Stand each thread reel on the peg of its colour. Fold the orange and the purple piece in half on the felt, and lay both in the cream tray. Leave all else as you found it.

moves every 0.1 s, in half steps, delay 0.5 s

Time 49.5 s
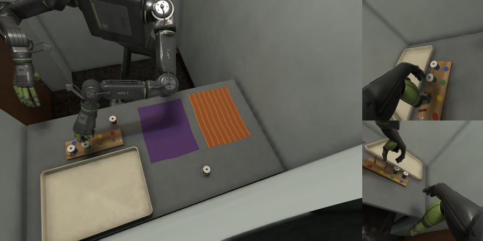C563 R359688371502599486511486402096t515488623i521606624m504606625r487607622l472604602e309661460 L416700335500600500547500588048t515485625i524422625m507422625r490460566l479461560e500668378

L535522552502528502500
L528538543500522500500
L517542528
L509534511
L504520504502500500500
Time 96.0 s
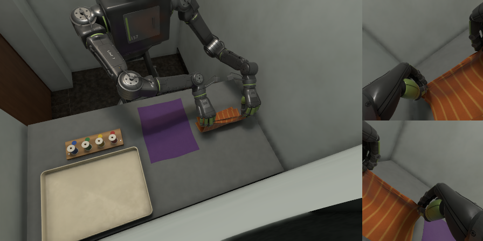C563 R551709351518595473535468412000t516538623i521553626m505553625r488548622l472549609e462653364 L598707367500595468477532592000t516458623i520445625m504447624r488449622l472448610e562694470

R509522469 L507524469500500498500
R503510486 L502510484
hold
R498496502
hold
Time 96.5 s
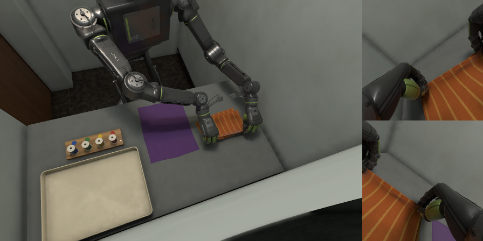C563 R557722335517595474535470412000t516538623i521553626m505553625r488548622l472549609e465660369 L603721351499595469477530593000t516458623i520445625m504447624r488449622l472448610e560691453

hold
R498496498 L498496498i500505499
R500494496t500503499i500500499m499503500r499507501l498507501 L500494496t499501500i501500500m500495501r499494500l499494500
R500494496t500490501i501512501m499514501r499516501l498516501 L498494496t499513502i501489501m500486502r500489500l499486501
R498494496t499482501i500521500m500516500r499527501l500523500 L498494496t499521502i500482501m500485501r500478501l500478500
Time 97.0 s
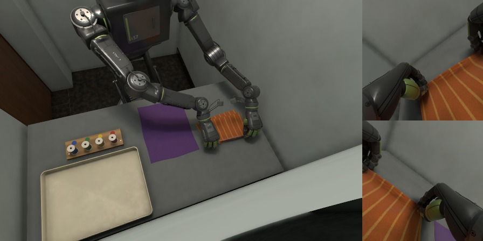C563 R558725332517595474536469412000t516538623i521553626m505553625r488548622l472549609e467662372 L604723348500595469477530593000t516458623i520444625m504447624r488449622l472448610e559688448

R498494496t500482501m500515500r501517499 L498494496t499520501i500483500m500485500r501483500
R498494496t500489500m500510500 L499494494m500490500r500488499l501490499
R498494496r501504499l501506499 L499494494l501496499
R499494494 L498492496m500498500
R499494494 L498494496
R500492496 L498492496
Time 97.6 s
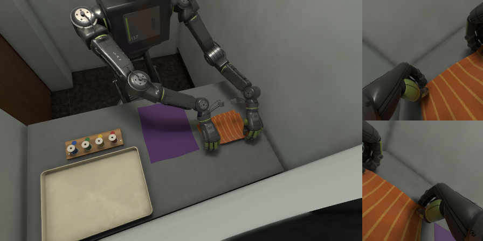C563 R558724331517595474536469412019t515530624i521564626m504564625r487563623l471564610e468661372 L605723346500595469477530593019t515469624i521435626m504435626r487437622l471434610e559688447

R498482498504500500500 L498480498504500500500
R496466502508500503500 L498466500508500501500
R493444505513502505500 L495446506514500503500
R493426513517502506500 L493430513520500504500
R489420525519500506500 L491424525520500504500
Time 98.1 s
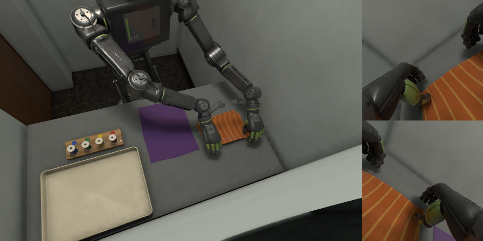C563 R559723329517595474536470412040t515519624i521574626m504574625r488575622l472577609e468661373 L605722345500595469477530593041t515481624i521425625m504426625r487425621l473424609e560686445

R487426531519500508500 L488430533520500504500
R489444527515500506500 L489450529516500504500
R492462519512500503500 L490464519512500503500
R493482509 L495482511
R496492504 L498492504
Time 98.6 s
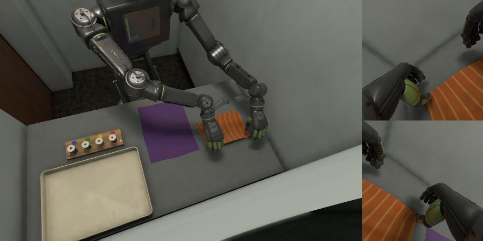C563 R559713330514598483536479409040t515519624i521574626m504574625r488575622l472577609e467654369 L605712346498598478477520595041t515481624i521425625m504426625r487425621l473423609e563681443

hold
hold
R492500515496500500500t500498500i500502500m500503500r500502500l500502500 L494496515496500500500t500502500i500498500m500498500r500497500l500497500
R486502533492500497500 L492498535492500497500
R478508554485498494500t500498500r500502500e481516488 L492502559484498496500m500498500r500498500
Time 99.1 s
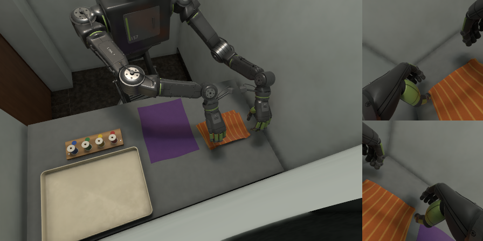C563 R557700337510599495537492407040t515519624i521574626m504574625r488575622l472577609e465646365 L603700352495599491476508597041t515481624i521425625m504426625r487425621l473423609e566677444

R475518568481496492500e481524490 L490508573480498496500
R480546556487498495500 L491536565486498497500
R488572533494500497500 L493566542492500497500
R495584513e502552518 L496584518
R498578502e500562522 L498580504
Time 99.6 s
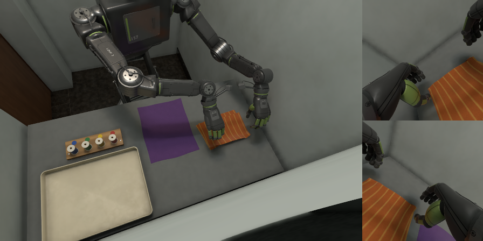C563 R555700341511599491537488408044t515518624i521576626m504577625r488577622l472579609e464646364 L602700357496599487476512596044t514483624i521424625m504424625r487423621l473421609e567680448

R496560500e500552520 L496562500
R496536502 L496538502
R498514502 L498516504
L498504502
R498498502
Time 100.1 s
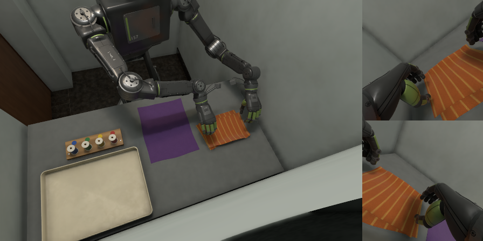C563 R552717351514597483537478410045t515517624i521576626m504577625r488577622l472579609e462656365 L601715369499597477476522594045t514483624i521424625m504423625r487423621l473421609e563693466

hold
hold
hold
R498500500
R498504500 L498502500
